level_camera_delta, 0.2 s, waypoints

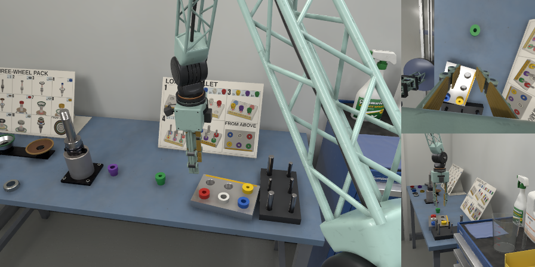R -32 691 841, 2 100 -1, 17 0 98, 52. Base. Camera 816, -1 56 83, 100 2 0

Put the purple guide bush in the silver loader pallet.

R443504516501500502500 B500500500
